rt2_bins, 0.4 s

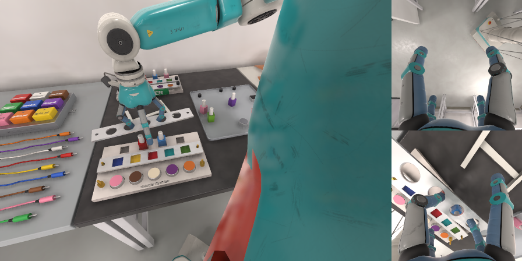R 405 -281 85, 1 -1 -100, -62 -78 0, 60, tips 0 -36 123, 80 0 120, 0 37 123, -80 0 120. L 349 442 526, 0 0 -100, 0 -100 0, 126, tips 0 73 123, 73 0 123, 0 -73 123, -73 0 123. Base. Head -60 45. Camera 117 -71 376, 35 -61 -71, -87 -50 0

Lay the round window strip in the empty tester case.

0 78 175 128 129 128 108 164 128 128 128 128 128 128 128 128 128 128 128 128 128 128 128 128 128 128 0 128 128 128 128 128 128 128 128 128 128 128 128 128 128 128 128 128
